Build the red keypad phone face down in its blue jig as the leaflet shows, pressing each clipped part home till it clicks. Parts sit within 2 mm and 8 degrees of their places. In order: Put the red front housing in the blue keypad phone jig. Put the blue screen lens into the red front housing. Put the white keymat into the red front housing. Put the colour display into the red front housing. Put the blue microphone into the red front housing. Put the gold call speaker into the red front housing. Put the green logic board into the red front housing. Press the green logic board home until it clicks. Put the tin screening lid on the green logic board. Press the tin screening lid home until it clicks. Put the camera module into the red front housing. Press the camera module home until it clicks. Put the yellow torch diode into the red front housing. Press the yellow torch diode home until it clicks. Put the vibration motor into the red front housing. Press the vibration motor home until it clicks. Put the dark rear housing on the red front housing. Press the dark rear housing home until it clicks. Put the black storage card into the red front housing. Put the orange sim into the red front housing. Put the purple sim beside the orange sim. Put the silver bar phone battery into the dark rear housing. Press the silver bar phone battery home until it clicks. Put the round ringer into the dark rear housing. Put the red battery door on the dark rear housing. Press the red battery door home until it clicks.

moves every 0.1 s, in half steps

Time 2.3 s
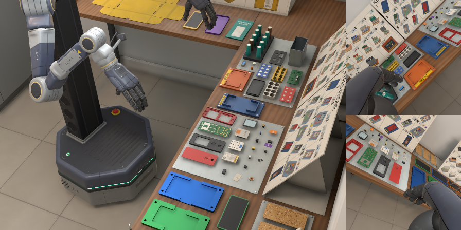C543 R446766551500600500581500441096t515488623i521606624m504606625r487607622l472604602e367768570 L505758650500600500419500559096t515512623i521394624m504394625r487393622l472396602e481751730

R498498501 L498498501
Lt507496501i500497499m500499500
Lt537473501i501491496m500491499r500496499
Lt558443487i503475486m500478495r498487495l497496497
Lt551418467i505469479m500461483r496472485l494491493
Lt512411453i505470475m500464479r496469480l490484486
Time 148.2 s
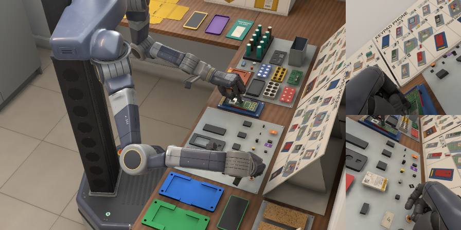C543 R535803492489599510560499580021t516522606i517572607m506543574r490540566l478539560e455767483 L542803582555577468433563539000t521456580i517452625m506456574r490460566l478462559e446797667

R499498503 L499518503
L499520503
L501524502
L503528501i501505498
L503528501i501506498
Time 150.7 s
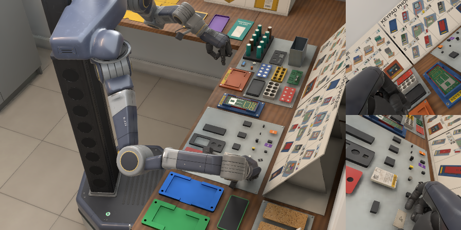C543 R532809494489599509560499580020t517522606i517572607m506543574r490540566l478539560e452771485 L528780614528595484419532549000t521456581i517452625m506456574r490460566l478462559e462778697

L494490513
L497496503501500502500
hold
Rt500499501
Li500498501
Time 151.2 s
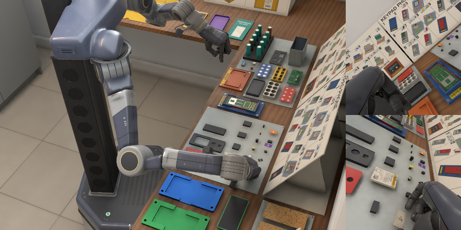C543 R532809494489599509560499580020t517522606i517572607m506543574r490540566l478539560e452771485 L527778615526595485418530549000t521456581i518454624m506456574r490460566l478462559e463777698

hold
Rt500504500i500496500
hold
Rt500505500i500495501
Ri500495500
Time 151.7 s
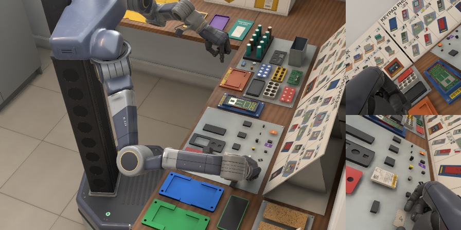C543 R532809494489599509560499580015t517526606i517568608m506543574r490540566l478539560e452771485 L527778615526595485418530549000t521456581i518452625m506456574r490460566l478462559e463777698

R499500503i500495500
Rt500498500i500499500
Rt500500499i500497498m500500499r500500499l501501499
Rt501502499i501497498m500500497r500500497l501501497
hold
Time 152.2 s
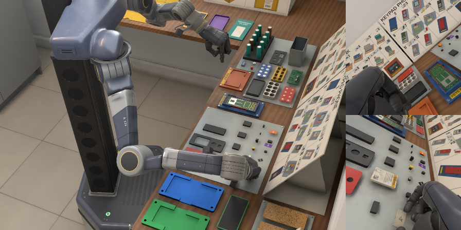C543 R532809494489599509560499580014t517526606i517566608m506543573r490540564l479540558e452771485 L527779615526595485418530549000t521456581i518452625m506456574r490460566l478462559e463777698

Rt501503499i501496499m500500497r500500497
Rt500503499m500500497r500500497l500500498
Rm500500497l500500498
Ri500495498m500500497r500500497l500501498
R498498501m500500497r500500497l501501498
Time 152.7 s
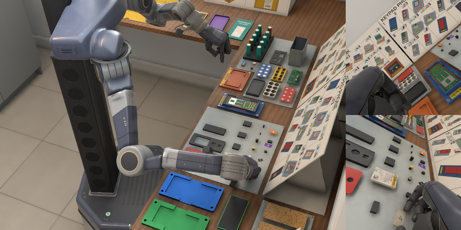C543 R532809494489599509560499580014t518526606i517567608m506543568r490540560l478540555e452771485 L527778615526595485418530549000t521456581i518452625m506456574r490460566l478462559e463777698

R498490501
R499480503m500500497r500501498l500501498
R500466506
R502460518
R508470548500496500500m500501499r500501499 L499500503
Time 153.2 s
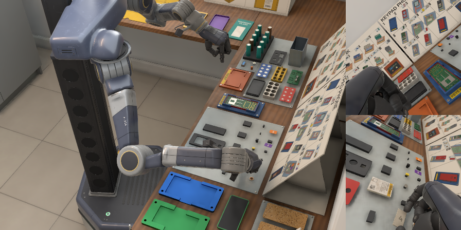C543 R533802497489599509560499580014t518526607i517567608m506544565r490541558l478541552e453770484 L527778615526595485418530549000t521456581i518452625m506456574r490460566l478462559e463777698

R514484578500494500500e515504508
R518496597500494500500
R519500606500492500500
R519500607500492500500
R519500607500492500500e534506520
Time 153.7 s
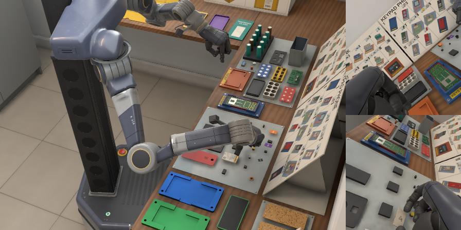C543 R538801524488599508554500584014t518526607i517567608m506544564r490541558l478542552e459773489 L527779616526595485418530549000t521456581i518452625m506456574r490460566l478462559e463777698

R519500607499494498500e536502519
R519500606499494498500
R519500606502492499500
R519500606502492499500
R519500607502494499500
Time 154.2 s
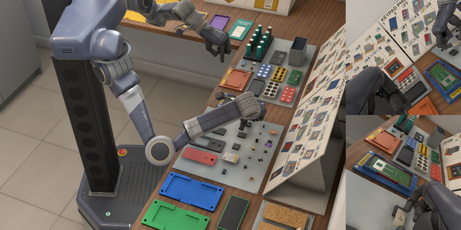C543 R544802553488599507548499588014t518526607i517567608m506544564r490541558l478542552e471773496 L527779616526595485418530549000t521456581i518452625m506456574r490460566l478462559e463777698

R519500606500494500500e553488533
R519500601499494498500e554484535
R517502594501494497500e549488538
R512510572502496499500
R507516546
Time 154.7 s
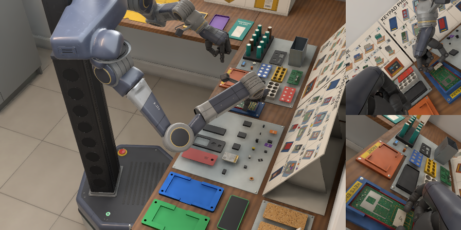C543 R549804577487599507544500590014t518526607i517567608m506544564r490541558l478542552e484770506 L527779616526595485418530549000t521456581i518452625m506456574r490460566l478462559e463777698

R503512522
hold
hold
hold
R497498499499498498500
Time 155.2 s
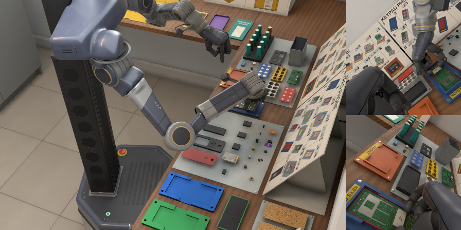C543 R549805579488599507544499590014t518526607i517567608m506544564r490541557l478542552e485771508 L527779616526595485418530549000t521456581i518452625m506456574r490460566l478462559e463777698

hold
R500504500500500500500
R501510502
R498508501499500503500
hold
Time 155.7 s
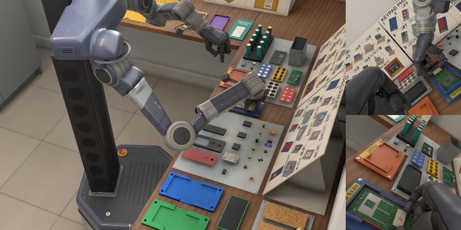C543 R549806579487599506543500590014t518526607i517566608m506544564r490541557l478542552e485771508 L527779616526595485418530549000t521456581i518452625m506456574r490460566l478462559e463777698

R500502500500500500500
hold
R499500498
R499500496
R500500494
R499500496
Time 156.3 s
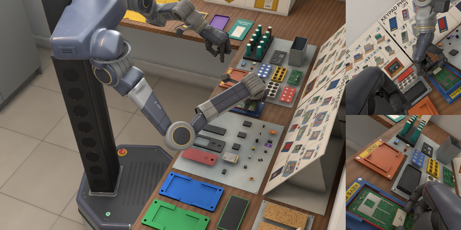C543 R550806579487599507543500590014t518526607i517566608m506544564r490541557l478542552e485771508 L527779616526595485418530549000t521456581i518452625m506456574r490460566l478462559e463777698

R498502501t498503498r500501500
R497502503
hold
hold
hold
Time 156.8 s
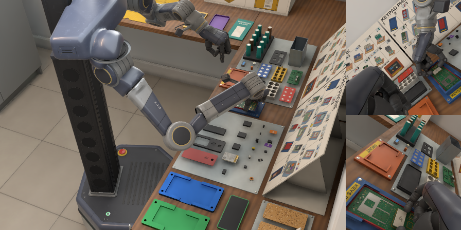C543 R550806579487599507544500590014t517526607i517567608m506544564r490542558l478542552e485771508 L527779616526595485418530549000t521456581i518452625m506456574r490460566l478462559e463777698

Rt500501499i501497499
Rt501500500i500499500
Rt500498500i500502500
Rt499497500i499503500
Rt499496500i499505500
hold
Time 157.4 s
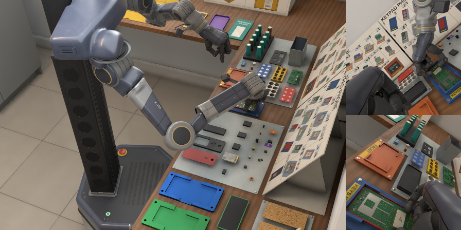C543 R550806579487599506543500590017t517524606i517568607m506544564r490542558l478542552e485771508 L527779616526595485418530549000t521456581i518452625m506456574r490460566l478462559e463777698

Rt499497501
Rt499497501i499504501
Ri499504501
Rt499496501i499505501
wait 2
Ri499506502
R499492498t500506501i500497501m500499510r500498509l501498507
R501476491t500510501i500496501
R504470467t501510500
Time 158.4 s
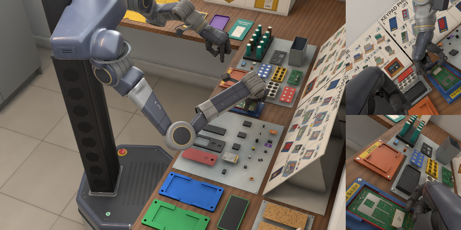C543 R550804578487599506544500590014t517526607i517568608m506543572r490540564l479540557e485770508 L527779616526595485418530549000t521456581i518452625m506456574r490460566l478462559e463777698

R504480435500502500500t501502500i501495500
R507488413500506500500i501495500e478492465
R510492404500506500500t500498500e477492463
R510494399500504500500t500502500e478492467
R511496401500504500500t500500499i500498499e480492471
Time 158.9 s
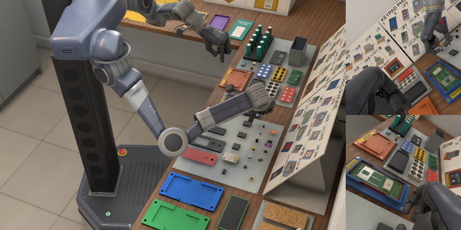C543 R552800555488599507547499588008t518530607i518561608m506543574r490540566l479539559e480768499 L527779616526595485418530549000t521456581i518452625m506456574r490460566l478462559e463777698

R510496404500504500500t500504498i500496498m500500499r500500498l500500499e483488474 L504502492499500496500
R508496411500504500500t500501499i500499499m500500501r500500499l500499500e488486477 L513510477496500493500
R508496423500504500500t500504499i500497499m500500499r500500498l500500499 L525522456492498488500
R506496443t500500501i500502501m500500501r500500501l500500501 L538530437490498482500
R503496465499502498500t500500501 L544536424489498479500
